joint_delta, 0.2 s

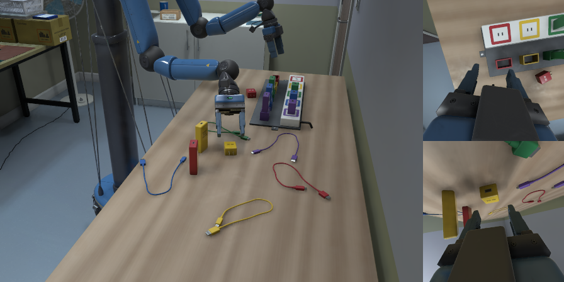R joints 16 9 89 -42 -72 -117, 525 -491 917, 21 -72 -66, 97 26 2, 63. L joints 1 19 100 7 -100 -18, 601 194 989, 32 -12 -94, -33 -94 0, 63. Torso joints 745. Base. Camera 726 -1571 1478, -21 85 -48, 97 24 0

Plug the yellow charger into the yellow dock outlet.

R503495497493517488500 B500500500
